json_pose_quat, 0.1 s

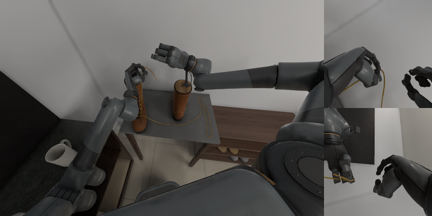R 574 -113 431, 70 71 3, -58 54 61, 4, tips 17 32 107, 25 61 109, 6 43 75, -13 40 67. L 606 -65 363, 49 -85 21, -81 -53 -24, 0, tips 17 -40 108, 24 -50 109, 6 -45 65, -13 -42 58. Base. Camera 125 -21 632, 62 -17 -76, -27 -96 0
{"right": {"position": [0.574, -0.113, 0.431], "rotation": [0.537, -0.050, 0.695, 0.475], "gripper": 0.004, "thumb": [0.017, 0.032, 0.107], "index": [0.025, 0.061, 0.109], "middle": [0.006, 0.043, 0.075], "ring": [-0.013, 0.040, 0.067]}, "left": {"position": [0.606, -0.065, 0.363], "rotation": [0.301, 0.502, -0.379, 0.717], "gripper": 0.000, "thumb": [0.017, -0.040, 0.108], "index": [0.024, -0.050, 0.109], "middle": [0.006, -0.045, 0.065], "ring": [-0.013, -0.042, 0.058]}, "base": [0.000, 0.000, 0.000]}

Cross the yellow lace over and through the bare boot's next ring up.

{"right": {"position": [0.564, -0.121, 0.424], "rotation": [0.511, -0.052, 0.726, 0.456], "middle": [0.006, 0.044, 0.075], "ring": [-0.013, 0.040, 0.066]}, "left": {"position": [0.606, -0.065, 0.396], "rotation": [0.295, 0.482, -0.415, 0.713], "thumb": [0.018, -0.044, 0.106], "index": [0.024, -0.046, 0.106]}}
